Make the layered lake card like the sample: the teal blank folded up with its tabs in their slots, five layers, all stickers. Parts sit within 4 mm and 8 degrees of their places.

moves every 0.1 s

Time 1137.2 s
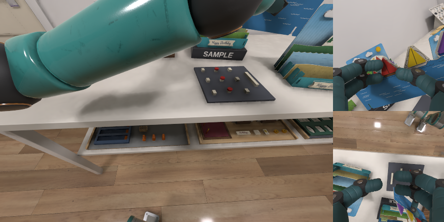C550 R571487296500600501402500481016t500482629i512516631m488516631e615437235 L543503338558501581573545448018t500519629i512484631m488484631e436523287 E518550

B499494502
B499496502
B500497501
hold
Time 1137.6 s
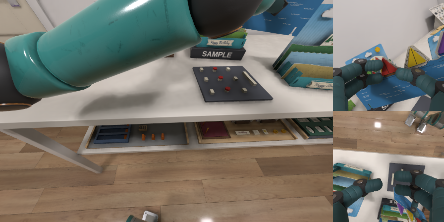C550 R571487296500600501402500481016t500482629i512516631m488516631e615437235 L543503338558501581573545448018t500519629i512484631m488484631e436523287 E518550

hold
B500499501
B499497502
B499496502
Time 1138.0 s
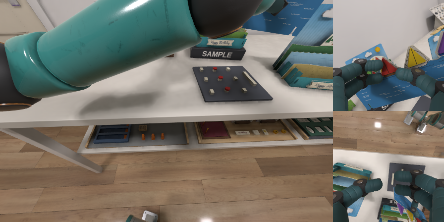C550 R571487296500600501402500481016t500482629i512516631m488516631e615437235 L543503338558501581573545448018t500519629i512484631m488484631e436523287 E518550

B499494503
B499493503
B499492504
B499491504
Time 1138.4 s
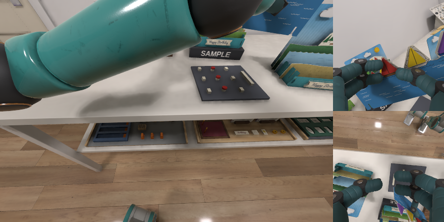C550 R571487296500600501402500481016t500482629i512516631m488516631e615437235 L543503338558501581573545448018t500519629i512484631m488484631e436523287 E518550

B499491505
B499490505
B499490505
B499490504
